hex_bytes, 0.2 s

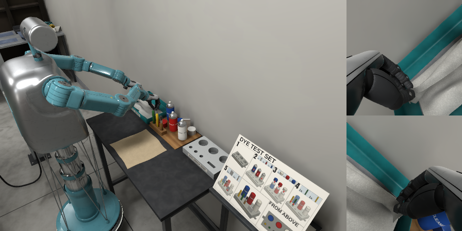R -167 968 1478, 7 100 5, 81 -9 58, 0, tips 17 42 125, 21 56 125, 5 53 127. L -296 960 1634, 5 100 3, -81 6 -58, 0, tips 17 -39 123, 21 -53 124, 5 -46 125. Base. Camera 1038, -2 57 82, 100 4 0

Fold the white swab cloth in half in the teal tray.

7F97A18328E08007FFFFF8008008008008008008008008007F787484873A7FE803FFF800800800800800800800800800800800800
